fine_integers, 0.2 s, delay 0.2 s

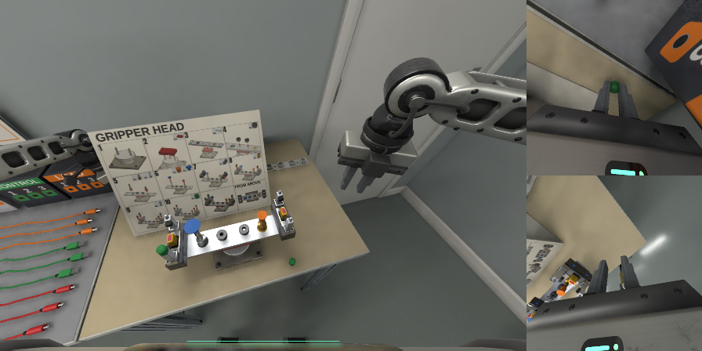R 361 -200 1051, 0 0 -100, -26 -96 0, 24. L 504 463 868, 10 -15 -98, 83 56 0, 16. Base. Head 0 49. Camera 118 0 1360, 66 0 -75, 0 -100 0
36071,-20009,105126,31125,-4179,7,2428,50361,46291,86773,14075,26314,-1238,1582,0,0,0,0,8510

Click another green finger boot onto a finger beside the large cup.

36072,-20011,105124,31126,-4179,5,2428,49965,46616,89673,15222,25710,-1339,0,-2,4,4,-2,8499
